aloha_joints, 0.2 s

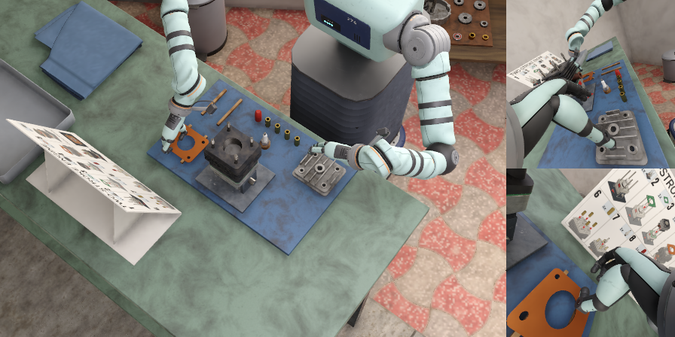R joints 99 58 -91 90 -133 63 -130, 648 -182 65, -1 0 -100, 100 0 -1, 19, tips 13 18 90, 14 61 91, 5 37 63. L joints 42 44 4 111 136 -118 28, 451 196 143, -21 -30 -93, -43 88 -19, 81, tips 13 8 104, 17 -86 105, 3 -86 105. Torso joints 178. Base. Camera 1277 623 1719, -37 -31 -87, -62 79 -2
[0.730, 0.776, 0.071, 1.932, 2.375, -2.061, 0.487, 1.00, 0.013, 0.008, 0.104, 0.017, -0.086, 0.105, 0.003, -0.086, 0.105, 1.725, 1.018, -1.588, 1.573, -2.330, 1.107, -2.273, 0.23, 0.013, 0.018, 0.090, 0.014, 0.061, 0.091, 0.005, 0.037, 0.063, 0.178, 0.000, 0.000, 0.000]

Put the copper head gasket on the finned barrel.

[0.744, 0.770, 0.029, 1.931, 2.374, -2.123, 0.386, 1.00, 0.013, 0.007, 0.104, 0.018, -0.086, 0.105, 0.003, -0.086, 0.105, 1.725, 1.019, -1.587, 1.573, -2.329, 1.106, -2.272, 0.23, 0.013, 0.018, 0.090, 0.014, 0.061, 0.091, 0.005, 0.037, 0.062, 0.178, 0.000, 0.000, 0.000]
